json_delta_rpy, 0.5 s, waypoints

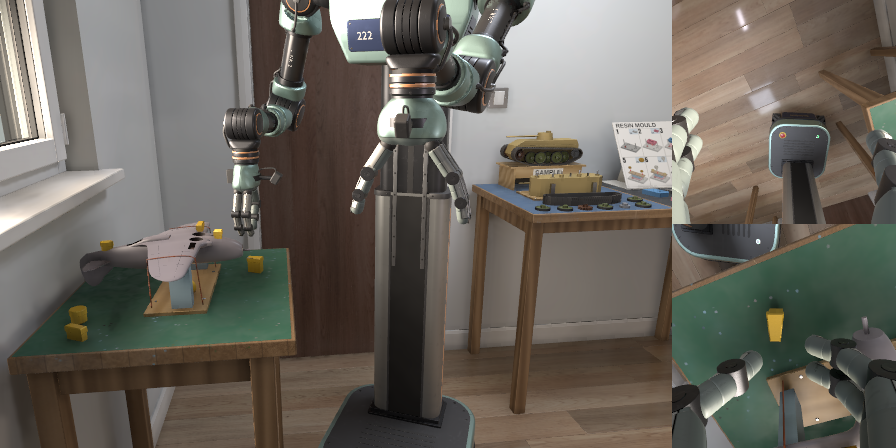R 282 -307 117, 0 0 -100, 99 16 0, 33, tips 0 -26 146, 12 24 147, -12 25 146. L 605 131 266, 0 0 -100, 0 -100 0, 126, tips 0 75 145, 12 -74 147, -12 -74 147. Base. Camera 1271 263 428, -91 -33 -26, -34 94 -1

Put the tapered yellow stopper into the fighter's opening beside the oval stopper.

{"right": {"position": {"x": -10.9, "y": 1.5, "z": -47.8}, "rotation": {"roll": 0.0, "pitch": 0.1, "yaw": -3.2}, "grip": 0.27, "thumb": {"thumb_x": 0.0, "thumb_y": -0.5, "thumb_z": 0.2}, "index": {"index_x": 0.0, "index_y": 0.0, "index_z": -0.3}, "middle": {"middle_x": 0.0, "middle_y": 0.4, "middle_z": -0.1}}, "left": {"position": {"x": 0.7, "y": 0.4, "z": -0.4}, "rotation": {"roll": 0.0, "pitch": -0.1, "yaw": 0.0}}, "base": {"forward": 0.2, "left": 0.0, "turn_left": 0.0}}
